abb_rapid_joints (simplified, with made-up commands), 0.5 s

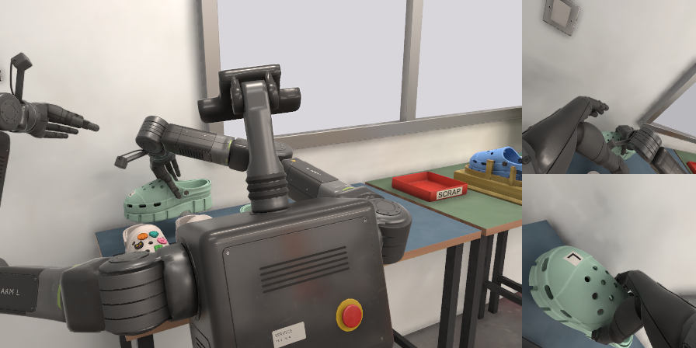R joints 118 -9 -82 45 52 -93 39, 696 17 130, 2 -41 -91, 100 4 0, 80, tips 16 1 124, 21 95 125, 5 96 125, -13 98 122, -28 93 108. L joints 92 47 -14 99 82 -82 76, 565 233 359, 21 -90 -38, -98 -21 -3, 96, tips 15 12 123, 21 -106 124, 4 -106 125, -13 -107 122, -28 -104 102. Torso joints 120. Base. Camera -500 295 509, 87 -41 -27, -43 -90 -3
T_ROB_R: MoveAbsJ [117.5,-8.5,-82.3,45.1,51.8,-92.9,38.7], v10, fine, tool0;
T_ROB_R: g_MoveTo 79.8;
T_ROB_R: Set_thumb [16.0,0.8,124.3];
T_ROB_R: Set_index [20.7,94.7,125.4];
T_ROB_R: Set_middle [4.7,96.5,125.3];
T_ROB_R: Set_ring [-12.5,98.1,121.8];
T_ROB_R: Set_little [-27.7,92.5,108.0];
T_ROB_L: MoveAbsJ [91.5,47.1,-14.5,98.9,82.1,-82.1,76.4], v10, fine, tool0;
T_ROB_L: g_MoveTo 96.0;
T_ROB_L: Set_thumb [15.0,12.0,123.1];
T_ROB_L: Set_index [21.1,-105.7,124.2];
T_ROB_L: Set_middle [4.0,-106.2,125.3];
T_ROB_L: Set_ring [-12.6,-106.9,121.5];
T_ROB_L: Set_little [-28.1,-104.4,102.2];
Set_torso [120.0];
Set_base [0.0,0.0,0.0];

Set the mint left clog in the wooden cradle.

T_ROB_R: MoveAbsJ [123.7,15.0,-78.0,77.2,63.4,-93.2,28.5], v300, fine, tool0;
T_ROB_R: g_MoveTo 64.8;
T_ROB_R: Set_thumb [15.8,23.6,123.9];
T_ROB_R: Set_index [20.7,82.9,126.4];
T_ROB_R: Set_middle [3.9,90.6,125.6];
T_ROB_R: Set_ring [-11.9,94.3,122.4];
T_ROB_R: Set_little [-27.7,92.7,108.1];
T_ROB_L: MoveAbsJ [91.1,47.1,-14.4,98.9,82.1,-82.0,76.2], v10, fine, tool0;
Set_torso [121.1];
Set_base [-0.1,-0.1,0.0];
